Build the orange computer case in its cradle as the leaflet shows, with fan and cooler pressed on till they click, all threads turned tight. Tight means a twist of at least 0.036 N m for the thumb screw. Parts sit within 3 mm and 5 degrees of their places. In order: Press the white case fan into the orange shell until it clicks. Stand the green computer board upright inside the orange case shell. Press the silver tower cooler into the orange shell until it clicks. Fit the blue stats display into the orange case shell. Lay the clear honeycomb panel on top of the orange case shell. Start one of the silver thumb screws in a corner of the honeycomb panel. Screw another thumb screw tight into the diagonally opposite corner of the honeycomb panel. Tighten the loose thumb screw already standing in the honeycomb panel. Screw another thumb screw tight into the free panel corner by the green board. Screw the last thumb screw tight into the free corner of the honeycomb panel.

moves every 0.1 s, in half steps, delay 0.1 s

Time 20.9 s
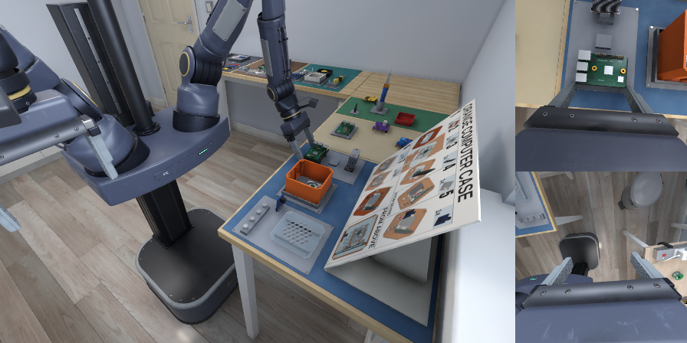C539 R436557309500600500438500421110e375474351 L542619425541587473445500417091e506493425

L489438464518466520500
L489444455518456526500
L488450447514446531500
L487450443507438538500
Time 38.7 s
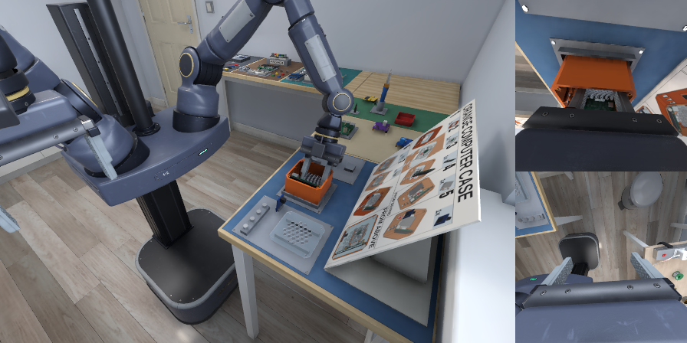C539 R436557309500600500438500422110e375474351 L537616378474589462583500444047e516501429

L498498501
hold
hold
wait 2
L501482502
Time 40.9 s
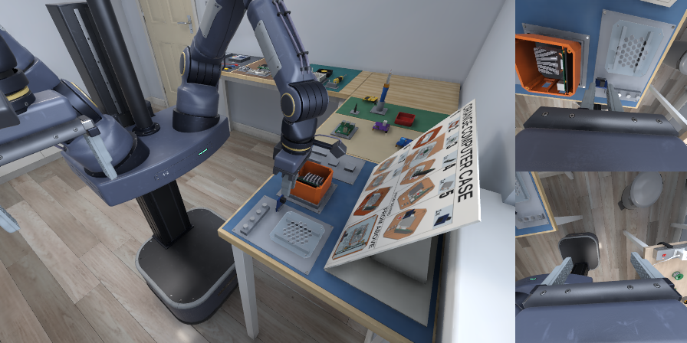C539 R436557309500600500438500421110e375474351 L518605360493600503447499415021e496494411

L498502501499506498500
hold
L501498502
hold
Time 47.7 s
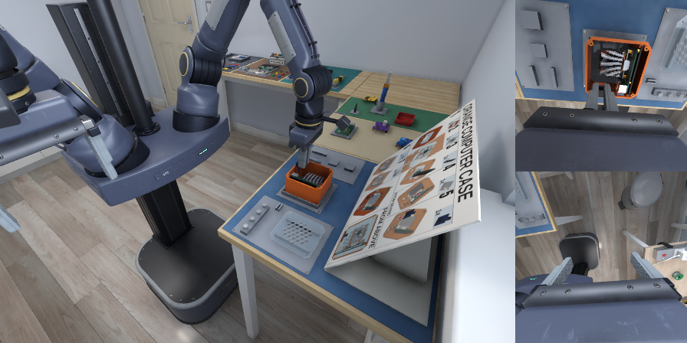C539 R436557309500600500438500421110e375474351 L532607389500600500443500418009e501488428

L499508502
hold
hold
L498500501500500500505
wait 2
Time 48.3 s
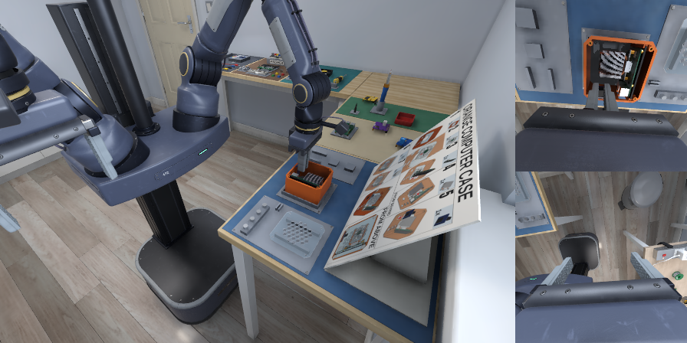C539 R436557309500600500438500421110e375474351 L532610389500600500443500418009e502489427

hold
hold
hold
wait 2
L501478502
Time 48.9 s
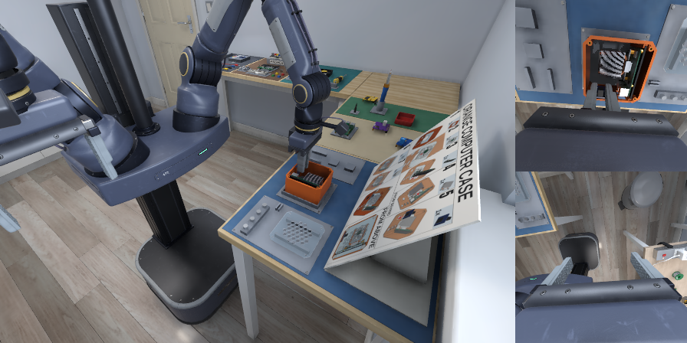C539 R436557309500600500438500421110e375474351 L532610389500600500443500418014e502489427

L499462498498500501540
L494460481498500499540
L490472459500500500540
L485482429500500500540
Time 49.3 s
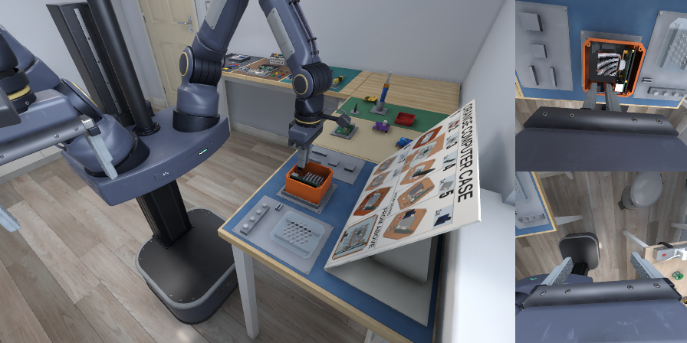C539 R436557309500600500438500421110e375474351 L532604386500600500443500418023e500487429

L483490407500500500540
L477496394500500500540
L478502390500500500540
L477508388500500500537
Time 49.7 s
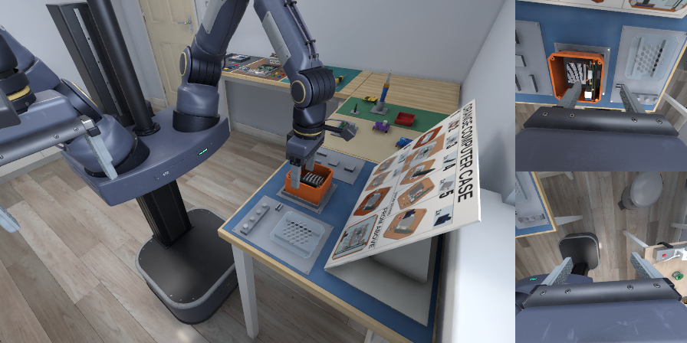C539 R436557309500600500438500421110e375474351 L528602367500600500443500418080e498490419

L478512390
L480518404
L482524420498500499500
L489528449
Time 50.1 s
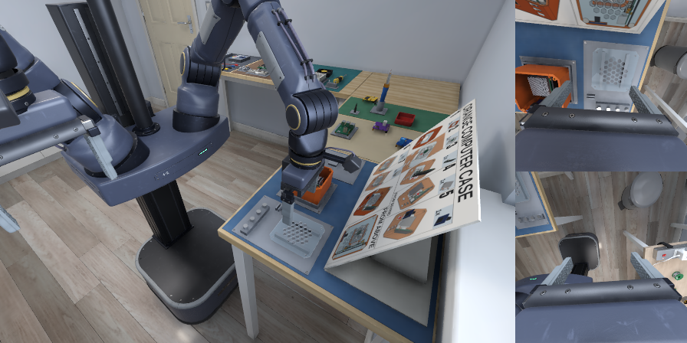C539 R436557309500600500438500421110e375474351 L524605345500600501443500418110e496500404

L494524473
L499514490
L499504498
hold
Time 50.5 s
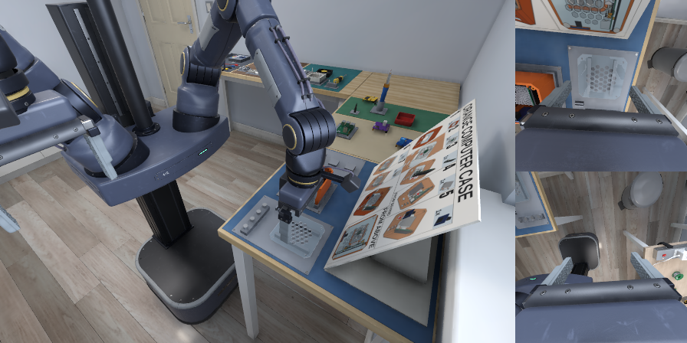C539 R436557309500600500438500421110e375474351 L523610339500600500444500417110e495506398

hold
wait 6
L499512502
L499526502
L499536504
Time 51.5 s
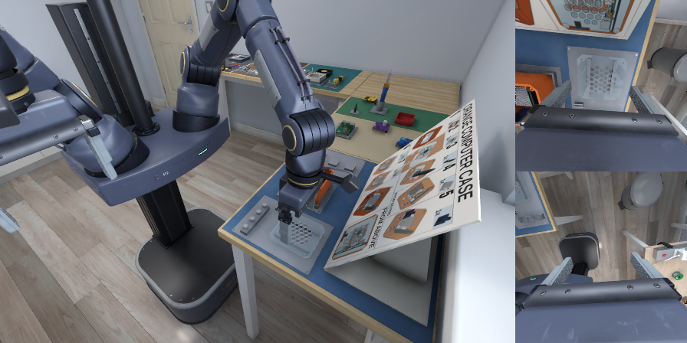C539 R436557309500600500438500421110e375474351 L523611339500600500443500418110e496506397

L501534502
L501526502
L501518502
L499514502
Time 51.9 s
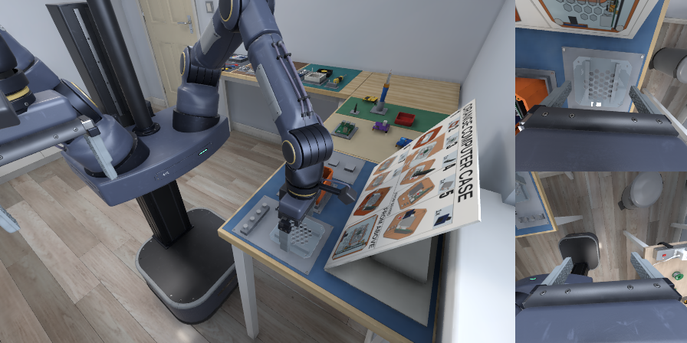C539 R436557309500600500438500421110e375474351 L523618339500600500443500418110e497510395

L499510502
L499506502
hold
hold
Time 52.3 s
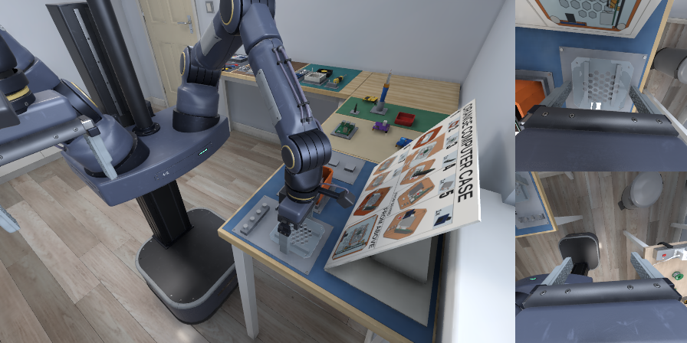C539 R436557309500600500438500421110e375474351 L523620339500600500443500418110e497511395

L501498502500500500488
hold
hold
hold
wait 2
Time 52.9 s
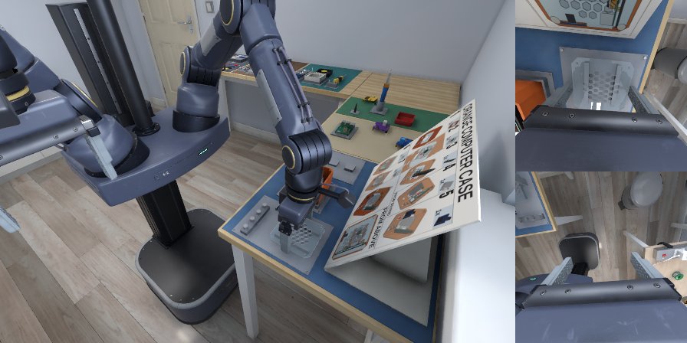C539 R436557309500600500438500421110e375474351 L523620339500600500443500417104e497511394

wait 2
L499490502500500500490
L499480504500498500500
L503456511500490500500
L507436525500476500500
L515430550500448500500
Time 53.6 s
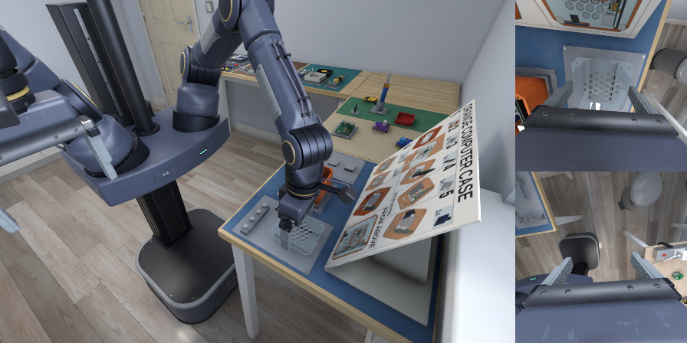C539 R436557309500600500438500421110e375474351 L523616340500600500446500416104e496508396

L522436573500422500500
L529452590500404500500
L528470594500398500500
L529482598500394500500
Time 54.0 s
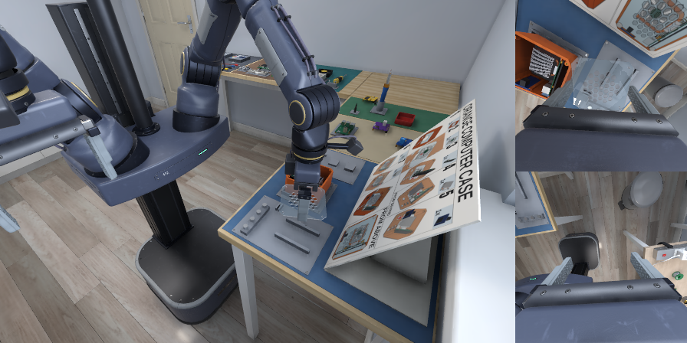C539 R436557309500600500438500421110e375474351 L527603353500600500491500400104e493496405

L529490596500396500500
L526498588500404500500
L522504575500418500500
L517508556500440500500
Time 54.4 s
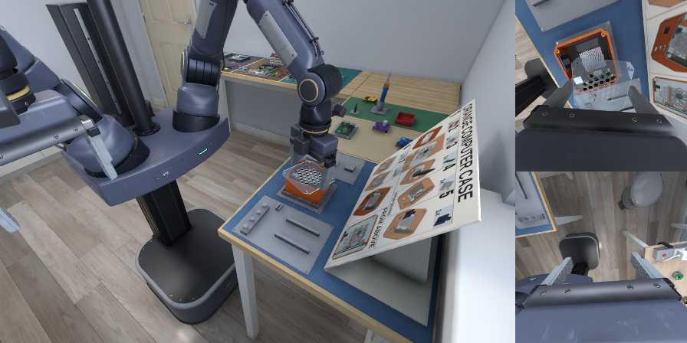C539 R436557309500600500438500421110e375474351 L533601372500600500560500420104e490490411

L511510536500460500500
L505508517500480500500
hold
hold
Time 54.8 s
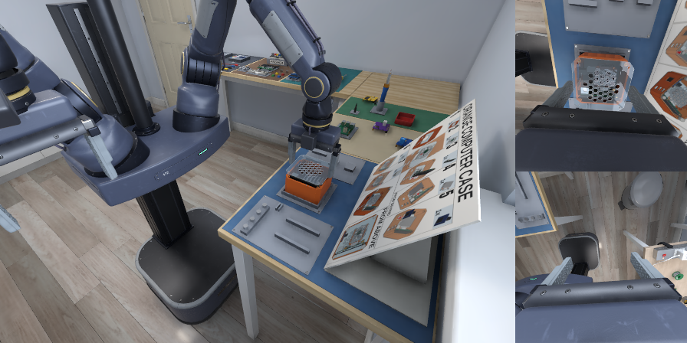C539 R436557309500600500438500421110e375474351 L536603380500600500583500444104e490489412

hold
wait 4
L499506502
L499512502
L499514502
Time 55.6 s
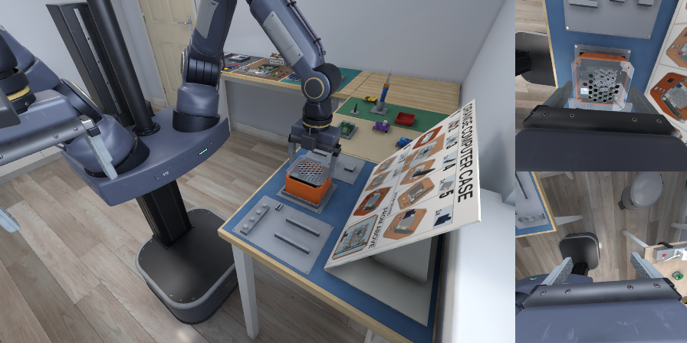C539 R436557309500600500438500421110e375474351 L536604380500600500583500444104e490489412

L500510500
L499508502
L499506502
hold
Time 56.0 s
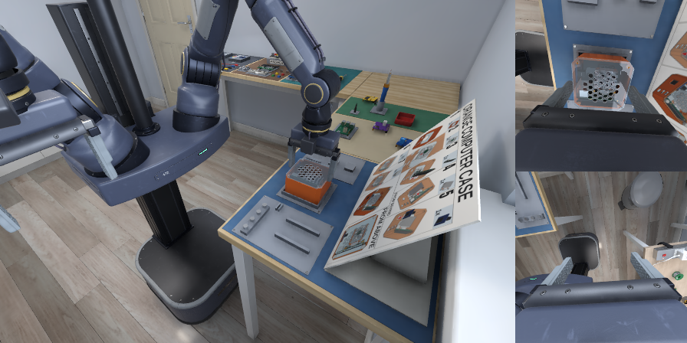C539 R436557309500600500438500421110e375474351 L536606380500600500583500444104e491491411

hold
L501500502500500500510
hold
hold
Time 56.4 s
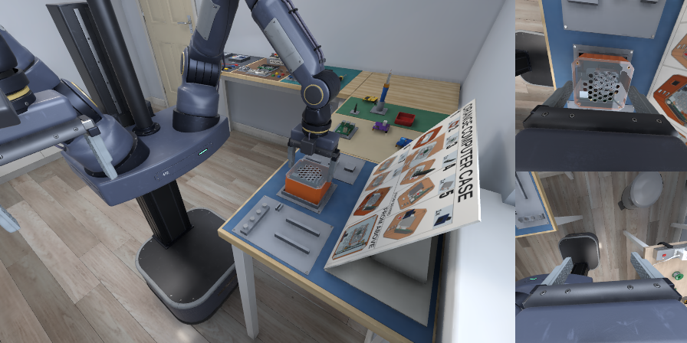C539 R436557309500600500438500421110e375474351 L536607380500600500583500444104e492491411

L499498502
hold
hold
hold
